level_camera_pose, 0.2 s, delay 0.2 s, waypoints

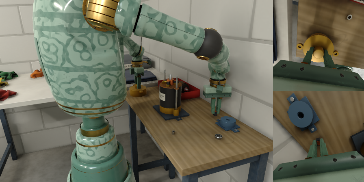R 343 432 880, 0 100 -1, -100 0 2, 11. L -10 409 1218, -1 100 -1, 30 0 -95, 34. Base. Camera 1243, -2 34 94, 100 4 0
R586608470500600499400500502011 L498602555499600499530500405034 B500500500

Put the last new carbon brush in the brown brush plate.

R576591473501600498401501483000 L498602555499600500530500405023
